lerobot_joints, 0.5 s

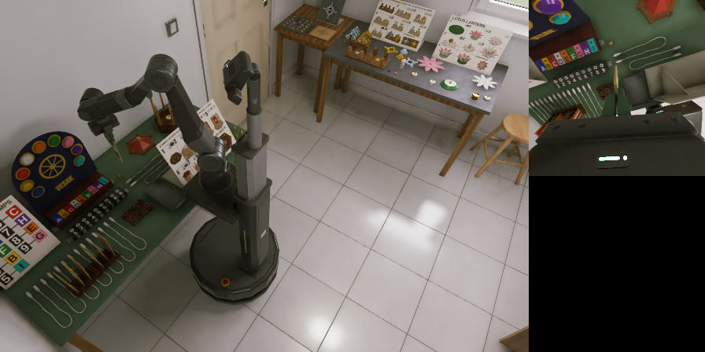R joints -33 24 86 1 69 47, 474 192 343, 0 1 -100, -25 -97 -1, 3. Torso joints 506. Base. Camera -686 750 1469, 33 -53 -78, -84 -54 1
{"j1.pos": -32.8, "j2.pos": 24.0, "j3.pos": 86.2, "j4.pos": 0.5, "j5.pos": 69.4, "j6.pos": 47.2, "grip.pos": 3, "t1.pos": 505.6, "forward.pos": 0.0, "left.pos": 0.0, "turn_left.pos": 0.0}

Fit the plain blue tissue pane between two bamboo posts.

{"j1.pos": -14.5, "j2.pos": 27.2, "j3.pos": 81.3, "j4.pos": 0.0, "j5.pos": 71.5, "j6.pos": 33.2, "grip.pos": 0, "t1.pos": 505.6, "forward.pos": 0.1, "left.pos": 0.0, "turn_left.pos": 0.0}
